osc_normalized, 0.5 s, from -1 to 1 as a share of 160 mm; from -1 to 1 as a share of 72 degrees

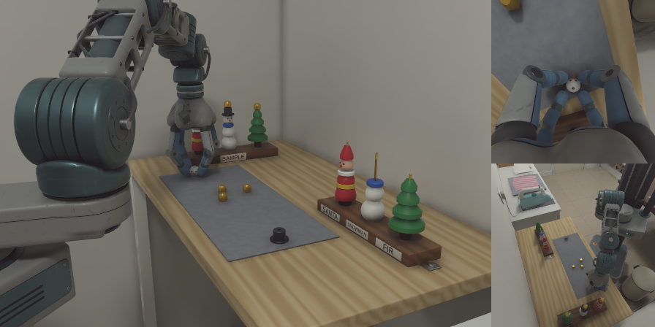R 638 7 27, 0 0 -100, 37 93 0, 32, tips 0 -25 158, 26 0 158, 0 26 158, -25 0 158. Camera -289 -586 370, 85 43 -30, 44 -90 -2

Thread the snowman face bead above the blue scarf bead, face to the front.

[0.003, -0.003, -0.026, 0.000, 0.000, 0.000, 0.74, 0.000, 0.029, 0.000, -0.029, 0.000, -0.003, 0.000, -0.037, -0.001, 0.037, 0.000, 0.000]
